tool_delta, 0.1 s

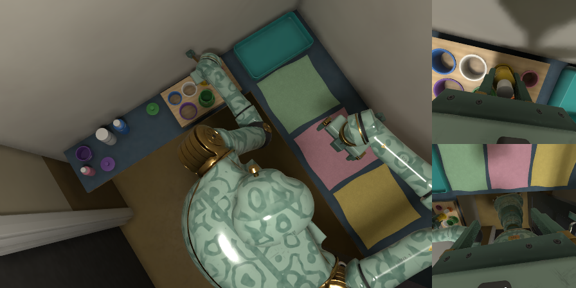R 358 1060 173, 0 100 0, 68 0 -73, 110. L -40 1400 494, -12 98 18, 84 0 54, 37. Base. Camera 1472, 1 99 16, 100 -1 0

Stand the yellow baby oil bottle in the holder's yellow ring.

R500500500 L499500500500500500517
